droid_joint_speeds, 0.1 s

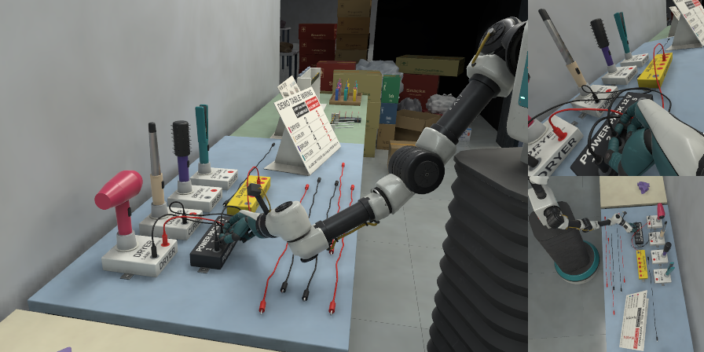R joints 33 -6 32 -81 -49 166, 656 -253 846, 80 -9 -59, -10 -100 2, 1, tips 20 34 106, 19 56 109, 7 45 63, -10 43 56, -22 42 51. Torso joints 415. Base. Camera 679 758 1379, -12 -93 -34, -99 13 0

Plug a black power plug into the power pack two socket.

[0.02, 0.01, -0.05, -0.02, 0.01, 0.04, 1.00, 0.000, 0.000, 0.000, 0.000, 0.000, 0.000, 0.000, 0.000, 0.000, 0.000, 0.000, 0.000, 0.000, 0.000, 0.000, -0.001, 0.000, 0.000, 0.00]
